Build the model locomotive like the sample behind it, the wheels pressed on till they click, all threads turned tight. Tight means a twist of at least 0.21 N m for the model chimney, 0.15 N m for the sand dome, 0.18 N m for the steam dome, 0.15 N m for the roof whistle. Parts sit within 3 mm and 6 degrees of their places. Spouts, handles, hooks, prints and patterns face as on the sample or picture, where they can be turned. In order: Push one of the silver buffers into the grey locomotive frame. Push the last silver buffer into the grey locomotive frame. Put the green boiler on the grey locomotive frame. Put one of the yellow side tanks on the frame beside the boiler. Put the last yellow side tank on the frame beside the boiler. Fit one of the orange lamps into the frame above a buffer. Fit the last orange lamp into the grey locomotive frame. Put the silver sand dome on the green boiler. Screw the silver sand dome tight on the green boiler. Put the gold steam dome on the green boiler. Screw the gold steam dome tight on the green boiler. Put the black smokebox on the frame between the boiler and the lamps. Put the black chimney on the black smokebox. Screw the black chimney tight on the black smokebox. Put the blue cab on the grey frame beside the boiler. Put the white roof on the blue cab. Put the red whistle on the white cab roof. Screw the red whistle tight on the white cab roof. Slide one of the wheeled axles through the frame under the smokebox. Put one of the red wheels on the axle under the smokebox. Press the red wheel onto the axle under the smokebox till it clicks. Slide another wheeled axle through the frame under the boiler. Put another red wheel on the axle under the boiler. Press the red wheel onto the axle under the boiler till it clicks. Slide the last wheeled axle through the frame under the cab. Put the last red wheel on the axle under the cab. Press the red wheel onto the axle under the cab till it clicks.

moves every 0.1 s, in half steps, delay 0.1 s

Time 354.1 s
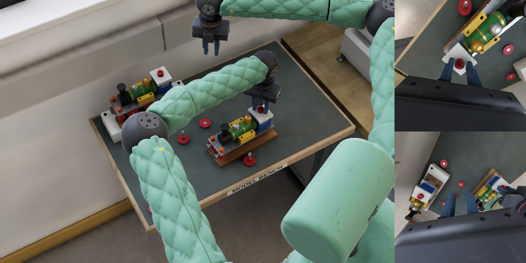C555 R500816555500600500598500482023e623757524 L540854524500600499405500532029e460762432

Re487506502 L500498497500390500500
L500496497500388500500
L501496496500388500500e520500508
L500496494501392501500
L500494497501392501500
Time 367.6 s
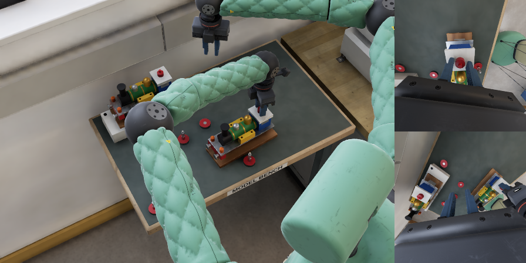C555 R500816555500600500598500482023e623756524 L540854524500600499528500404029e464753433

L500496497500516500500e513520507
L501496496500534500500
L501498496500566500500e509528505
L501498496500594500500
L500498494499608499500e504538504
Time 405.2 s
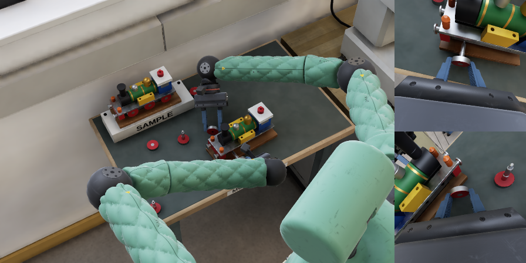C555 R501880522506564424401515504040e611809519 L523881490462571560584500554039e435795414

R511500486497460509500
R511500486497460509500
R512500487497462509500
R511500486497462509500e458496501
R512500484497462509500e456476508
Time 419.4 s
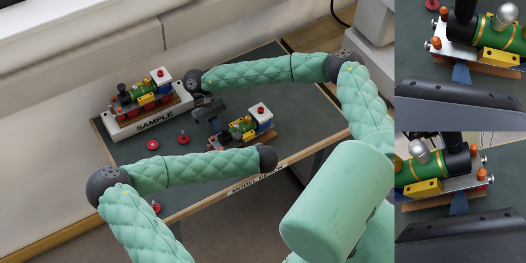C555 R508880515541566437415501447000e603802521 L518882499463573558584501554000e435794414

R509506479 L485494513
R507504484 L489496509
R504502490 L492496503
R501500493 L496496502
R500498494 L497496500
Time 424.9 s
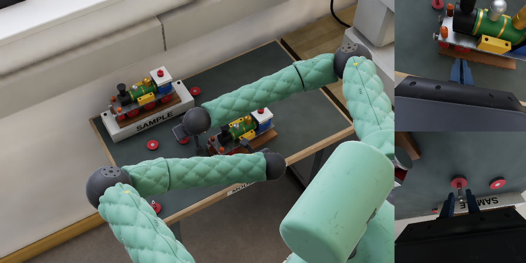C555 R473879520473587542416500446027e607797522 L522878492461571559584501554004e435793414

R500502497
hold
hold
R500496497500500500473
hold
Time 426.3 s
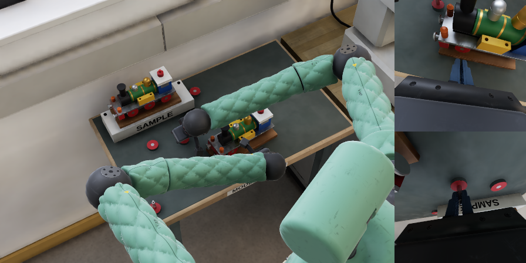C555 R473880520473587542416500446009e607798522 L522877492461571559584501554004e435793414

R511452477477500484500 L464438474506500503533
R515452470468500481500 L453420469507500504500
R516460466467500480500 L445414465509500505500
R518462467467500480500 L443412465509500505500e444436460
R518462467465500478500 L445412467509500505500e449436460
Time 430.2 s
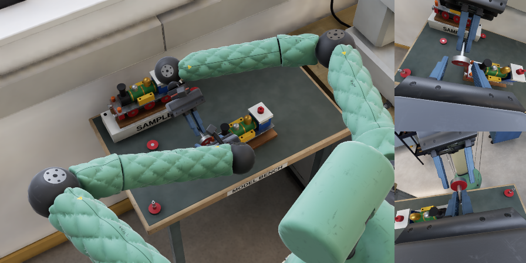C555 R491837488543561434416501446009e593785524 L495839483457560567584500554056e411764395

L501498496500500500460
L501498496500500500460
L500498497500500500460
L500496497500500500460
L500496497500500500490
L500496497500500500490
L500498497500500500490
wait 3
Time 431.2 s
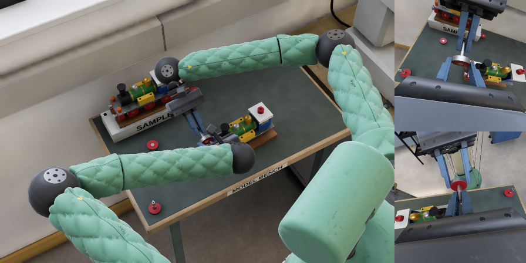C555 R491837489543561434416501446009e593785524 L495839483457560567584500554039e411764395

hold
R500496494500500500521
hold
hold
R500498497 L500496497
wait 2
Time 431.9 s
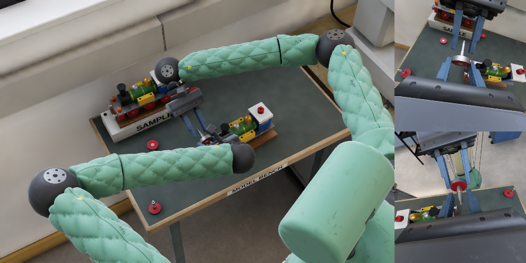C555 R491837488543561434416500446030e593785524 L495839483457560567584500554039e411764395

R497492500
R492484509
R484482520503500503500e473488499 L504498493
R477484527507500504500e466466501 L509498484
R470498526516500509523e466462501 L522494482
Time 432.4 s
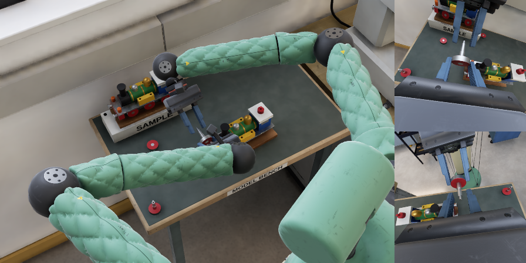C555 R489835492542562434416500446030e592783524 L495839482457560567584500554039e411764395

R465520522526500516500e470478499 L537490491499500499500
R467536518532500519500e477496498 L555484503
R466542515533500520500e480500498 L577480515497500497500
R466544515535500522500 L593484522496500499500
R465544514535500522500 L600490526496500499500
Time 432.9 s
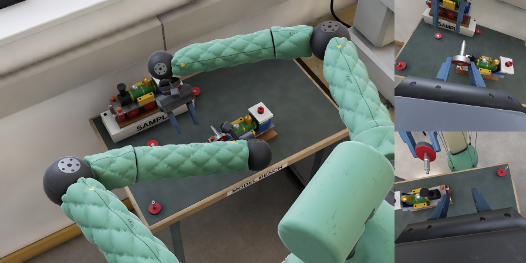C555 R480842498532581451416500446053e588777524 L509836483458562566584500554039e419765403

R464542515535500522500 L595502524497500497500
R462540514535500522500 L583518518497500497500
R461540512536500523500 L567540511497500497500
R462540514535502522500 L550560509497500497500
R464540515535502522500 L538580506496500496500
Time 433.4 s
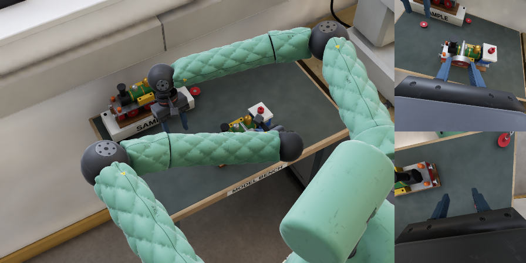C555 R470854502514597479416500446053e587777524 L530842489459566563584500554039e436771418

R464540515535500522500e483506498 L531594505496502496500
R466538515535500522500 L527600504497502497500
R465536516535500522500 L527604504497500497500
R465536516535500522500 L526596502497500497500
R465534516533500520500 L520580502497500497500e528550505
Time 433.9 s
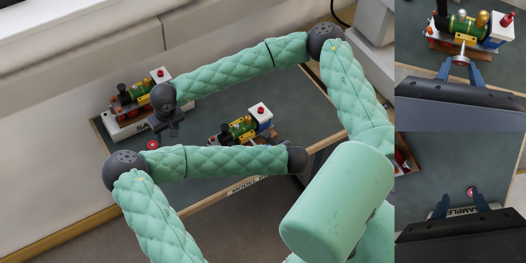C555 R461865507494600508416500446053e585777524 L538868492461569561584500554039e446788422

R464536515535500522500 L513564507497500497500
R462536514535500522500 L502542516
R464536512535500522500 L491522521
R464532515536500520500 L485506524
R468530514533500520500 L486498520500500500500
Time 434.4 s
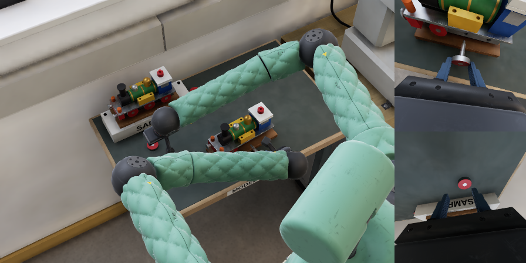C555 R451875511476590537416500446053e580782523 L539881496462571560584500554039e450796423

R472526509529500519500 L492496512
R482518508522500512500 L496496504
R489510503514500508500
R493500502
R499498499503500503500
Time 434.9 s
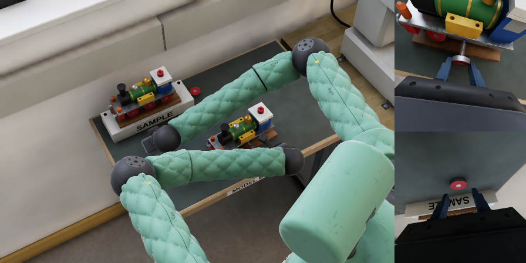C555 R446881514466577553416500446053e576789521 L537881499462571560584500554039e450796423

hold
R500498497
hold
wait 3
R501506499
R500514500501502499500
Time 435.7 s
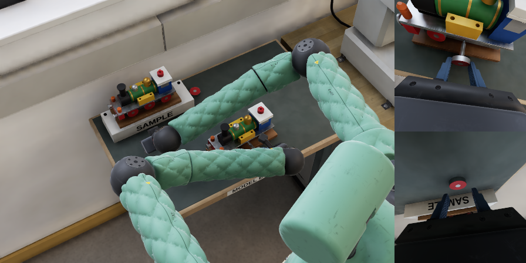C555 R446881514465577554416499446053e575790521 L537881499462571559584500554039e450796423

R500520500
R500520497
R501518499
R501510499
hold
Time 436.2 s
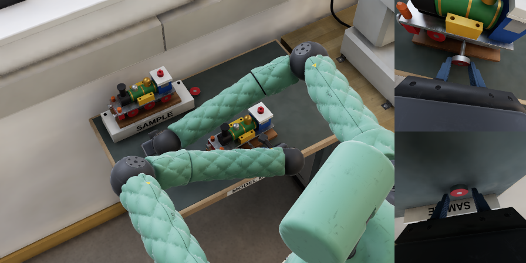C555 R446886515466577554415500447053e574793520 L537881499462571559584500554039e450796423

hold
R500496497500500500460
R500496497500500500460
R500496497500500500460
R500498497500500500460
R500498497500500500490
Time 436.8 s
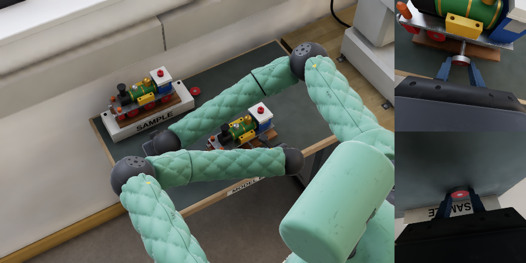C555 R446887515466577554415500447040e574793520 L537881499462571560584500554039e450796423

R500498497501500499490
R500498497501500499490
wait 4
R501484496
R503472497499500499500
R516466501491500495500
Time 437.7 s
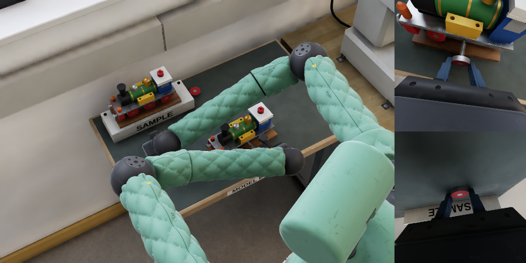C555 R446886515466577554415500447040e574793520 L537881499462571559584500554039e450796423

R534468502483500489500
R550476503473500485500
R560482504468500481500
R565488507467500480500
R565492507465500478500 L500496497
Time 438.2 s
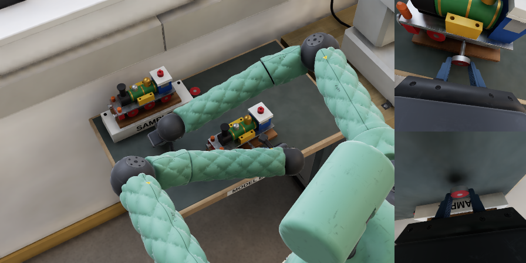C555 R455880516475588540415500447040e583786523 L537881499462571560584500554039e450796423

R565492507465500478500
R567492505465500478500
R567494505465500478500
R567496505463500478500e526498502
R567498505464500480500
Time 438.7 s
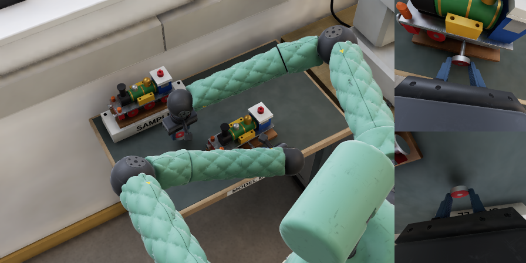C555 R472879519493599512415500447040e595782525 L537881499462571559584500554039e450796423

R568496507465500478500
R569496505465500478500
R567496505465500478500
R567496505465500478500
R565494507467500477500
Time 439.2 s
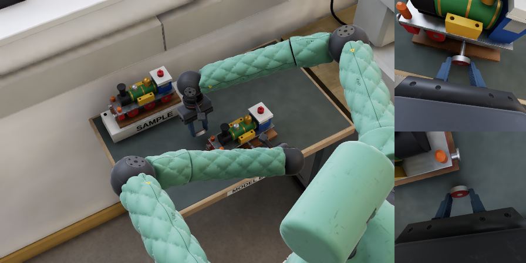C555 R490879521512597480415500447040e602782525 L537881499462571560584500554039e449796423

R567496505467500477500
R564498505465500478500
R565502507465500478500
R565504507465500478500e484524496
R564506505467500480500
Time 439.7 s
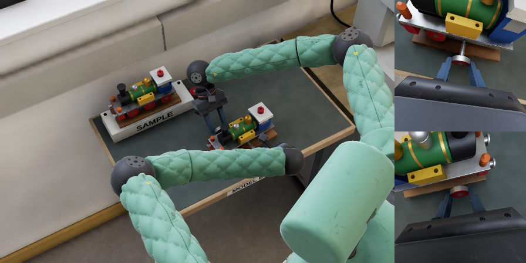C555 R507879524530583452415500447040e606786524 L537881499462571560584500554039e449796423

R561506503470500480500
R547502495478498485500
R531498488488498492500
R518498484
R511496486499500499500
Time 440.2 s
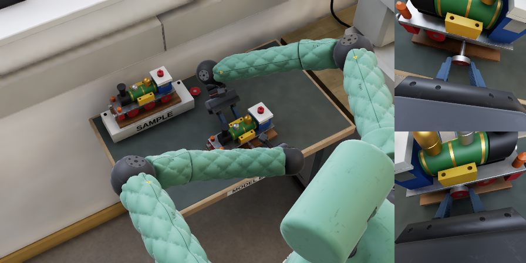C555 R520881524541565436416500446040e607790524 L537881499462571559584500554039e449796423

hold
hold
hold
hold
hold
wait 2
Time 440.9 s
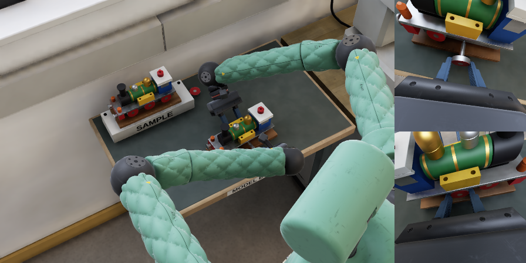C555 R522881523541564435416500446040e608790524 L537881499462571559584500554039e449796423

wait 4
R501498496
R503498491 L497496500
R504498490 L496496502
R504496490499500499500 L496496502
L497496503
R500496494 L494496506
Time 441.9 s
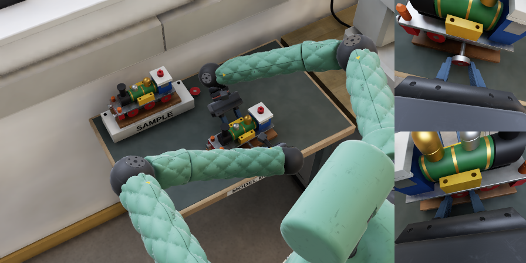C555 R522881522542564435416500446040e609790524 L537881499462571559584500554039e449796422

L494496506
L494496506
L496496507500502500500
L495496509
L494496506500500500500
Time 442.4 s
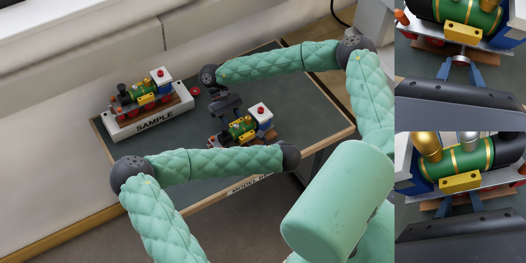C555 R522881521542563435416500446040e609790524 L535881502462571560584500554039e449795422

L494496506
L494496506
L493496507
L493496507
L494496506
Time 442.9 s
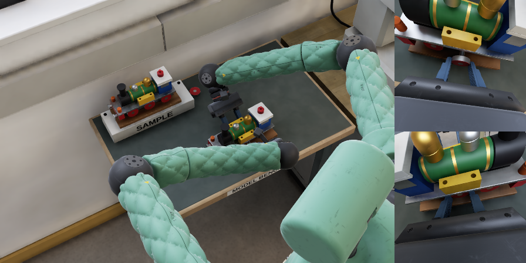C555 R522881521542563435416500446040e609790524 L533881504462571559584500554039e448795422

L494496506
L496496507
L496496507
L492496512
L500496497
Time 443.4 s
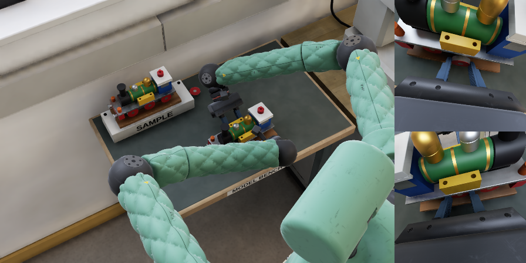C555 R522881521542563435416500446040e609790524 L533881506462572559584500554039e448794422

hold
hold
hold
hold
hold
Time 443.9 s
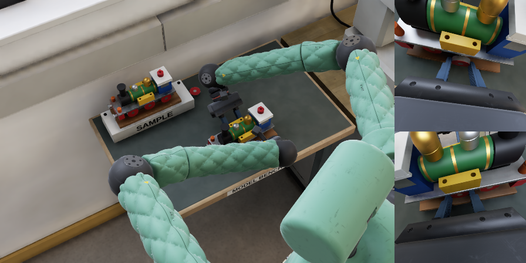C555 R522881522542563435416500446040e609790524 L533881506462571559584500554039e448795422

hold
L498496496501500501500
R500496497
L500496494
L500496497
L499496501
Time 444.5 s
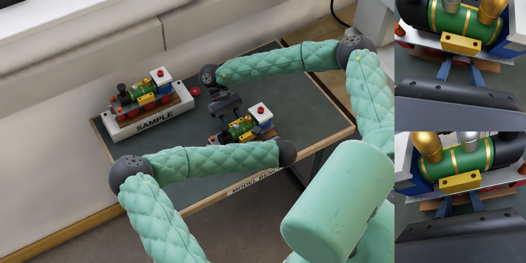C555 R522881521542563435416500446040e609790524 L532881506462570560584500554039e448794422

L496494504
L493496507
L494496506
L494496506
L494496506
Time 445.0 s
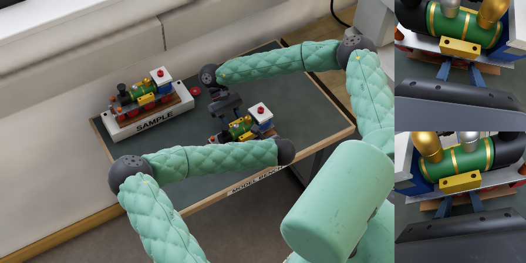C555 R522881521542563435416500446040e609790524 L531881507462571560584500554039e448794422

L494496506
L496496504
L494496506
L494496506
L494496506
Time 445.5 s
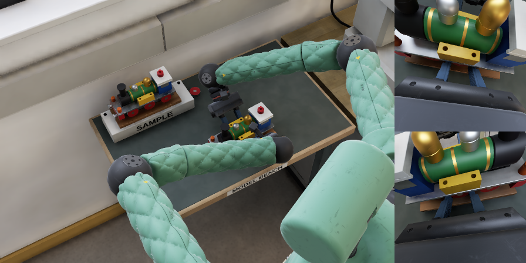C555 R522881521542563435416500446040e609790524 L530881510462571560584500554039e448794422

L493496507
R500496497 L500496497
hold
hold
hold
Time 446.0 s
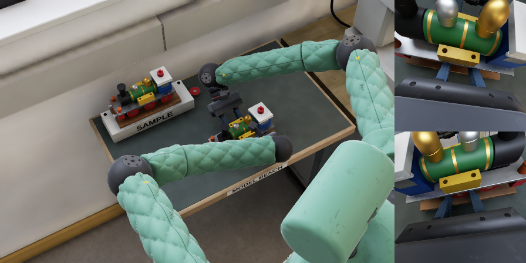C555 R522881522542563435416500446040e609790524 L530881510462571560584500554039e448794422

hold
hold
R501496496500500500510 L500496497500500500510
R501496496500500500505 L500496497500500500506
hold
hold
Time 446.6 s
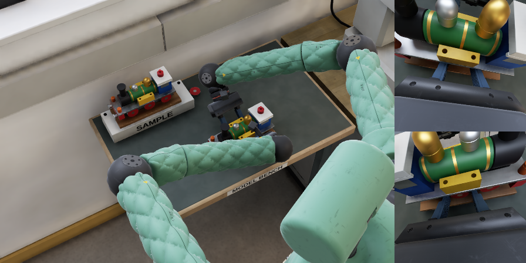C555 R522881522542563435416500446050e609790524 L530881510462571559584501554049e448794422

hold
hold
hold
hold
R499496499
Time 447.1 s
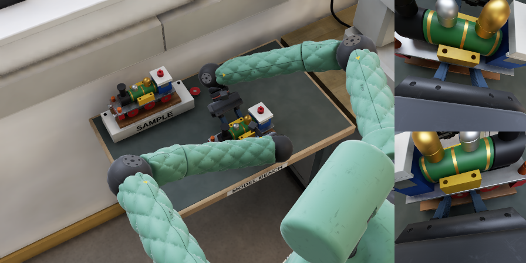C555 R522881522542563435416500446045e609790524 L530881510462571560584501554045e448794422

R496496504 L503498491
R492496512 L507498487
R492496512 L509496481
R492496509501500501460 L509496481
R496496504501500501460 L508496483
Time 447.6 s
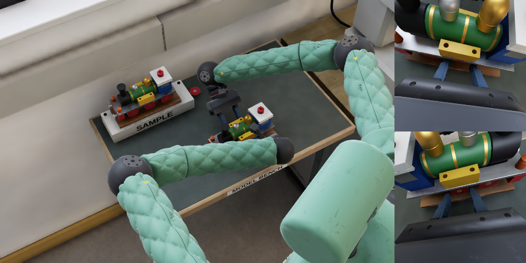C555 R521881524542563435416500446045e607791524 L531881508462571560584500554045e448794422

R499496499500500500460 L505498489
R500496497500500500465
L501496496
L500496497501500499460
L500496497501500499460
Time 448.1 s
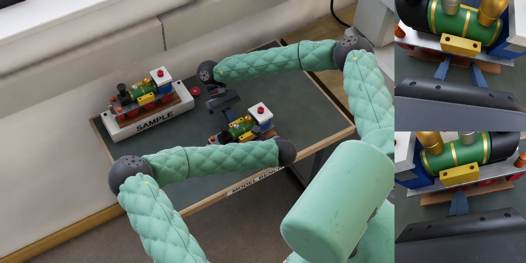C555 R520881525541563435416500446000e607791524 L532881506462571560584500554045e448795422

L500496497500500500460
L500496497501500501473
hold
L500498497500500500500
hold
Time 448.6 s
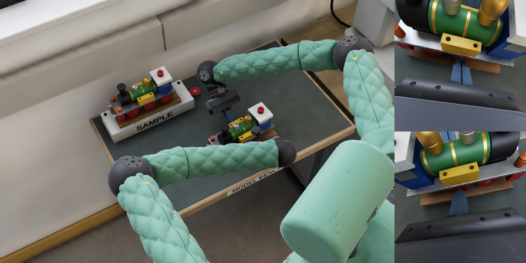C555 R520881525541563435416500446000e607791524 L532881506462570560584500554001e448795422

L500496497
hold
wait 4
R501498496
R503498494 L500496500
R503496491 L497496503
